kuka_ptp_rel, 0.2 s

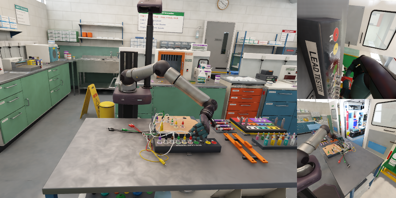R joints -38 72 25 53 87 -85 -127, 615 334 69, 18 -83 -53, 98 19 3, 4, tips 17 32 106, 18 57 109, 7 45 62, -10 44 55, -22 42 50. Torso joints 700. Base. Camera 1384 43 506, -95 8 -30, 7 100 5

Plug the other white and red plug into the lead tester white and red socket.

PTP_REL {A1 1.34, A2 -5.25, A3 1.36, A4 5.78, A5 0.11, A6 1.47, A7 0.29}
GRIP(13.3)
SET_thumb({thumb_x 0.4, thumb_y -2.5, thumb_z 1.0})
SET_index({index_x -0.4, index_y 6.7, index_z -1.0})
SET_middle({middle_x 0.0, middle_y -0.8, middle_z 5.5})
SET_ring({ring_x 0.5, ring_y -3.0, ring_z 4.0})
SET_little({little_x 0.3, little_y -0.5, little_z 2.7})
